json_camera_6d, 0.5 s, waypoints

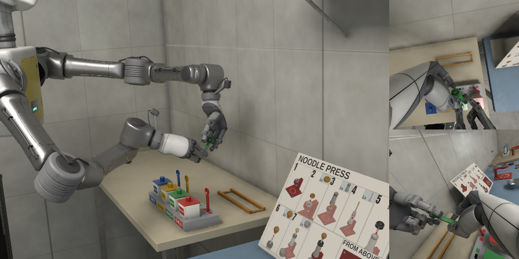R 24 78 1579, 63 36 68, 70 11 -71, 1, tips 17 39 134, 17 62 135, 7 49 67, -11 47 60. L 48 45 1605, -36 80 -48, -51 -60 -62, 17, tips 15 -27 134, 16 -74 135, 7 -47 80, -11 -43 71. Base. Camera 612, -6 -98 -21
{"right": {"position": [0.024, 0.078, 1.579], "rotation": [0.332, -0.926, 0.183, 0.700, 0.111, -0.706], "gripper": 0.001, "thumb": [0.017, 0.039, 0.134], "index": [0.017, 0.062, 0.135], "middle": [0.007, 0.049, 0.067], "ring": [-0.011, 0.047, 0.060]}, "left": {"position": [0.048, 0.045, 1.605], "rotation": [0.780, -0.021, -0.626, -0.512, -0.598, -0.617], "gripper": 0.017, "thumb": [0.015, -0.027, 0.134], "index": [0.016, -0.074, 0.135], "middle": [0.007, -0.047, 0.080], "ring": [-0.011, -0.043, 0.071]}, "base": [0.000, 0.000, 0.000]}

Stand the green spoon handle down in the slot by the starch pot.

{"right": {"position": [0.023, 0.078, 1.580], "rotation": [0.340, -0.922, 0.188, 0.699, 0.114, -0.706], "gripper": 0.000, "thumb": [0.017, 0.051, 0.130], "index": [0.019, 0.050, 0.131], "middle": [0.007, 0.049, 0.067], "ring": [-0.011, 0.046, 0.060]}, "left": {"position": [0.046, 0.044, 1.602], "rotation": [0.779, -0.041, -0.626, -0.512, -0.618, -0.597], "gripper": 0.009, "thumb": [0.016, -0.033, 0.134], "index": [0.016, -0.069, 0.135], "middle": [0.007, -0.046, 0.080], "ring": [-0.011, -0.043, 0.070]}, "base": [0.000, 0.000, 0.000]}
